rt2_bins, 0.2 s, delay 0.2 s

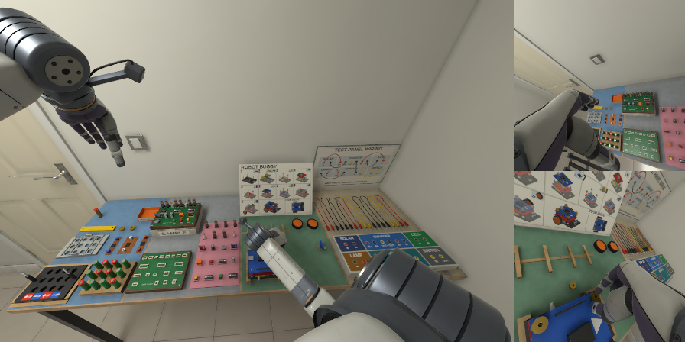R 415 -362 92, 0 0 -100, 12 -99 0, 4, tips 13 33 124, 16 60 125, 6 45 63, -10 42 57, -22 41 51. L 613 -8 590, 0 0 -100, -100 0 0, 96, tips 15 12 123, 21 -106 124, 4 -106 125, -13 -107 122, -28 -104 102. Base. Camera 120 -54 787, 65 -50 -57, -61 -80 0

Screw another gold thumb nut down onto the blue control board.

0 128 128 128 128 128 128 236 124 117 131 127 137 131 128 128 128 129 127 129 128 127 129 128 128 128 128 128 128 0 128 128 128 128 128 128 128 128 128 128 128 128 128 128 128 128 128 128
